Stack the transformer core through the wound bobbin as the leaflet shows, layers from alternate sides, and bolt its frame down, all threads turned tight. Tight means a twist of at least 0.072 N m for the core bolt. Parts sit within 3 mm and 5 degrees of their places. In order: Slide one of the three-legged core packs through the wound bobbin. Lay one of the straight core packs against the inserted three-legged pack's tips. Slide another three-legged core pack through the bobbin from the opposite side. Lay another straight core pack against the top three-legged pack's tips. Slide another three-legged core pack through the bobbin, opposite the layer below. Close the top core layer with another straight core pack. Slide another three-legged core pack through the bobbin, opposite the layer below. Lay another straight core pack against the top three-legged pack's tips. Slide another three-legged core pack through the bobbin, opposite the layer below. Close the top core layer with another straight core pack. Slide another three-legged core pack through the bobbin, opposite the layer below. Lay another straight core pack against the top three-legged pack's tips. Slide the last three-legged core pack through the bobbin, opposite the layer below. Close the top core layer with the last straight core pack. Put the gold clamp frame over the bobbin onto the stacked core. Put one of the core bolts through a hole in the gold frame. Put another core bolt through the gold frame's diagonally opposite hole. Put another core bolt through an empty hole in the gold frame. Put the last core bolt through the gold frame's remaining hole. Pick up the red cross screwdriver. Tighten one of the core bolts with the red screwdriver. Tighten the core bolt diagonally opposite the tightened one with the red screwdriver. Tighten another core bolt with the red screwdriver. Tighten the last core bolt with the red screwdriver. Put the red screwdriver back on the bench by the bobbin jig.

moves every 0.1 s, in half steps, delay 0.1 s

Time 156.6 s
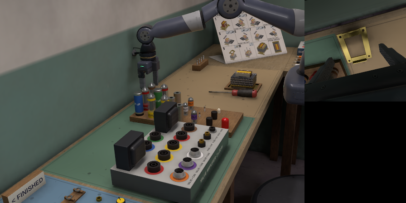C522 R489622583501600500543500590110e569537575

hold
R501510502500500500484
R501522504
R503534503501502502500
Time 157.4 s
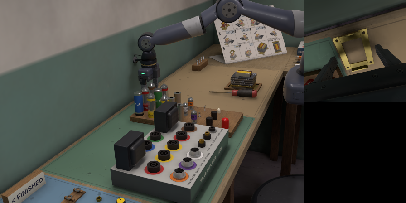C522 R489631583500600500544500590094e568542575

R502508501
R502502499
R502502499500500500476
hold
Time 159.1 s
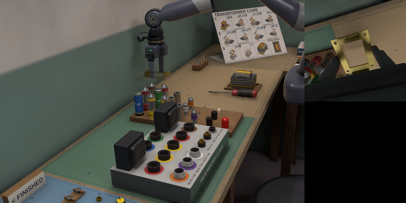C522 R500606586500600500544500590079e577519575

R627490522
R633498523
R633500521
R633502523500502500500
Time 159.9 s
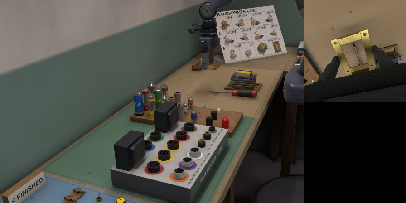C522 R556604596499600500545501589079e611486578

R631500523
R622500521499502498500
R611504518
R585516513
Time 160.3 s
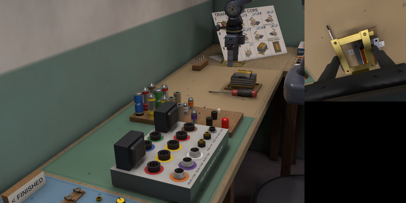C522 R583604601500600500546501589079e627479578

R555530509
R525534507
R507530504
R502516499
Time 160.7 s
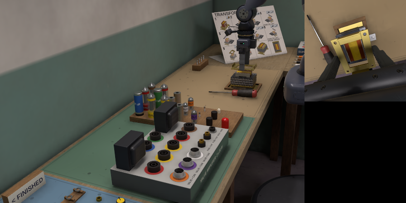C522 R593611603500600500546500589079e630478580

R502504499
hold
hold
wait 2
R498500501
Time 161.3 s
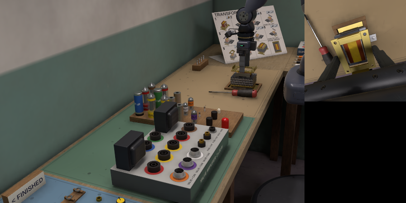C522 R593612602500600500546500589079e628479581

hold
hold
hold
R502502499
R500506500
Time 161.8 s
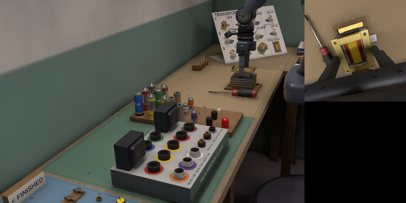C522 R593612602500600500546500589079e628479582

R500510500500502500500
R500510500
R502512499
R502516499
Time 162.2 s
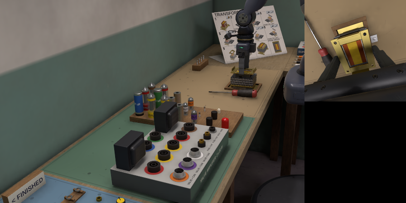C522 R593614602500600500547500589079e626480583

R502516501
R501514502
hold
hold
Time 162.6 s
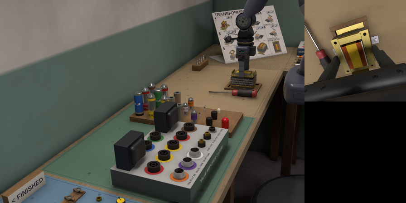C522 R593618602500600500547500589079e623482585

R500498500
hold
R500500500501500502524
hold
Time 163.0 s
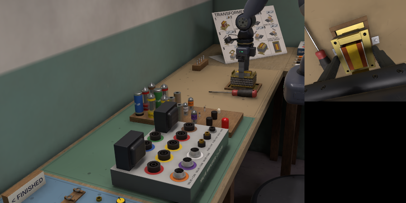C522 R593618602500600500547500589081e622482585

hold
hold
R502496499
R502486499
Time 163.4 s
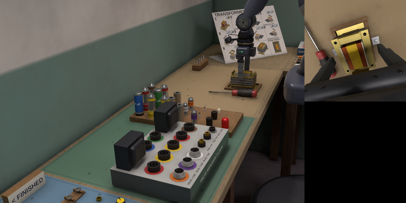C522 R593618602500600500547500588103e622482585

R501472502500500500497
R498458515500506500500
R493450533500514500491
R484462563500528500500
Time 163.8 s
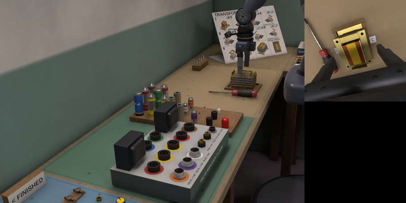C522 R592610606499600500551500586092e629479582

R476480592499540498489
R470492614499550498500
R468494623500554500488
R467492626500556500500
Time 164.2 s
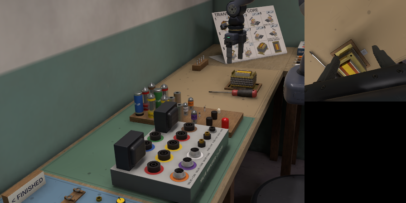C522 R586607625500600500574500567076e627481589

R467492626500556500488
R466494628502556499500
R467494626502554501487
R465492626502556501500
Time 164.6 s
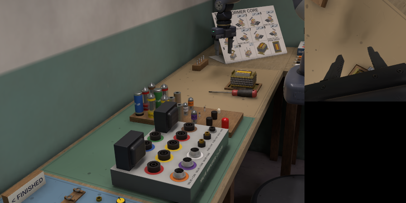C522 R577606656500600500597500526051e620492607

R467492626500556500487
R467492626500554500500
R466492624502554501489
R467492619502552501500
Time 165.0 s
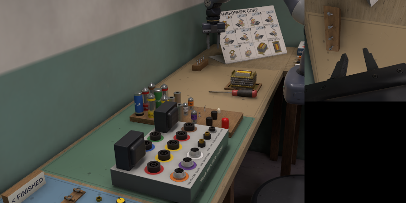C522 R569604683501600499599499484029e614508622

R469496613502550501495
R476510586502538501500
R485524558501526502500
R490528532501514502500
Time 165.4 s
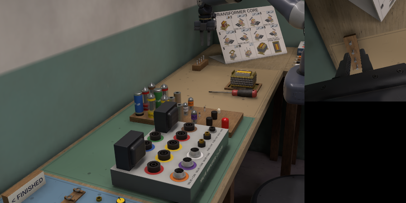C522 R564607703500600499590499456024e610529634

R495526512
R498514501
hold
hold
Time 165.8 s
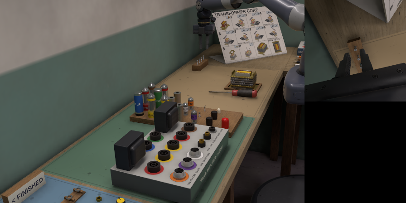C522 R563611704500600500589500454024e610532636

hold
hold
R501498498
hold
R501498498
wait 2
R499510498
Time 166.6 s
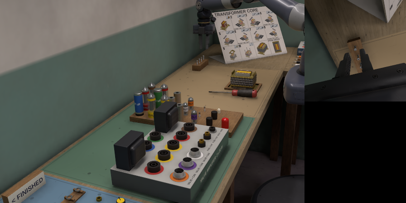C522 R563611704500600500589500454024e610532636

R499526498
R500538500
R500542500
R500534500
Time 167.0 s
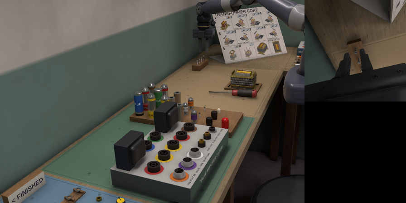C522 R563618704500600500589500454024e609536637

R501520498
R501508498
hold
hold
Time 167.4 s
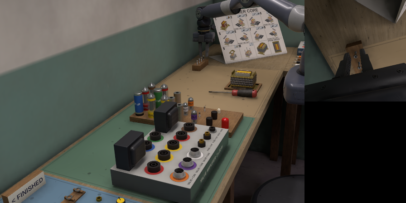C522 R563621704500600500589500454024e608537637

R502498499502500499476
hold
R501498498500500500500
hold
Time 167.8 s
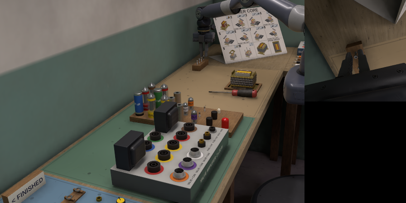C522 R563621704500600500589500454009e608537637

hold
R500498500
hold
hold
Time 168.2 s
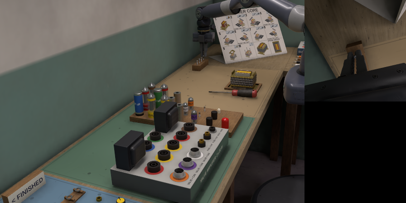C522 R563621704500600500589500454008e608537637

hold
R501484498
R501466498
R503438497
R504418491
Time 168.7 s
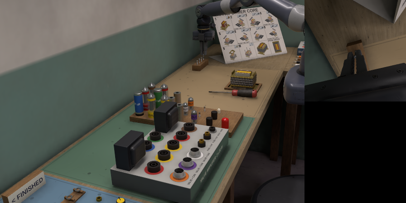C522 R563618704500600500589500454008e609535636

R508406471
R515414444
R526438414
R533468389
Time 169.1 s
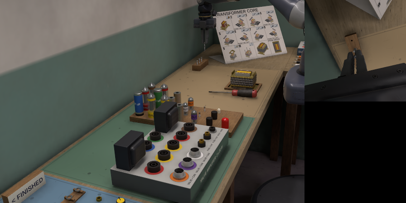C522 R565600698500600500589500454008e612520630

R537486375
R538494371
R538496371
R538498369
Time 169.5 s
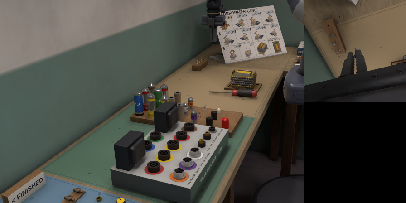C522 R572595673500600501589501454008e619497613

R538498369
R536498371
R537496373
R537498373
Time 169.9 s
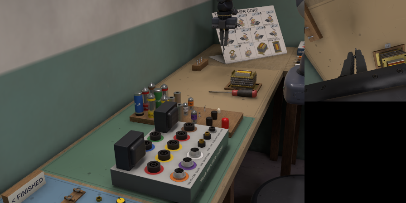C522 R581595642500600501589501454008e629482591

R535500380
R531508398
R523530427
R513550457
